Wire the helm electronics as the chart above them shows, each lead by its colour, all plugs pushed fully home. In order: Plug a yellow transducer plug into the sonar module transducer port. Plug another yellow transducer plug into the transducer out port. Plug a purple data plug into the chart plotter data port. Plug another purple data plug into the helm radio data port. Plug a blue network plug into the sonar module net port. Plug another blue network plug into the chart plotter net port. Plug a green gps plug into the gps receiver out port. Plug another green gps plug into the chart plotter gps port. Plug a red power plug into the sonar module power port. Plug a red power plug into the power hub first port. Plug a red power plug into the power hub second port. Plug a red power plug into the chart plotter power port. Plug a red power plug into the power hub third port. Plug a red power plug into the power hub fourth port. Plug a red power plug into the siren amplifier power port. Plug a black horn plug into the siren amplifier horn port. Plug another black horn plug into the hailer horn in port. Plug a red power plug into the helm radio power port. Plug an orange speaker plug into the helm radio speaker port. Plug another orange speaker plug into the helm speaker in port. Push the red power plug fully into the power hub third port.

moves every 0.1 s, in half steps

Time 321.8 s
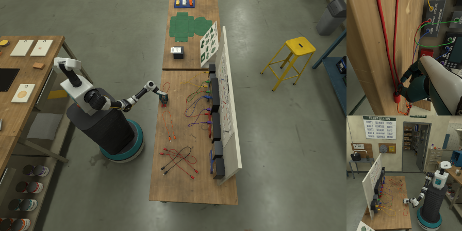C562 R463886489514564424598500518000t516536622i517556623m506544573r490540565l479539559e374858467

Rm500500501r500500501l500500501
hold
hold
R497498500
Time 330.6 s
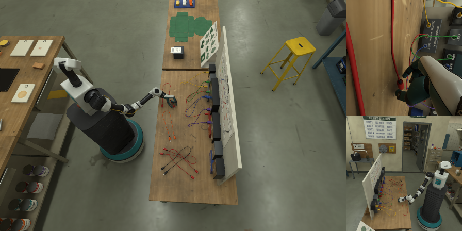C562 R485886481536564432588500547019t515523624i515571625m506543574r490540566l478539559e383858455

hold
hold
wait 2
Rt500504500i500496500
hold
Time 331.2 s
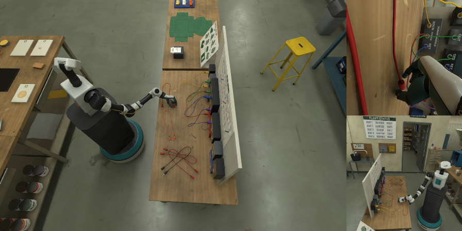C562 R485887481536564432588500547016t515525624i515570625m506543574r490540566l478539559e383858455

Rt500504500
Rt500504500i500496500
hold
Rt500504500i500496500
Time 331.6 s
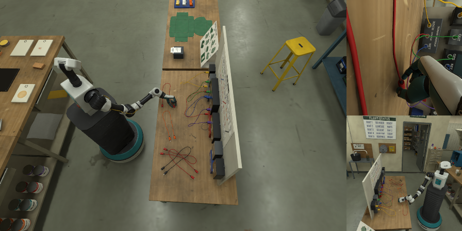C562 R485887481536564432588500547010t515529624i515566625m506543574r490540566l478539559e383858455

Ri500496500
Rt499503500i500496500
Rt499504500i500496500
Rt500504500i501496500
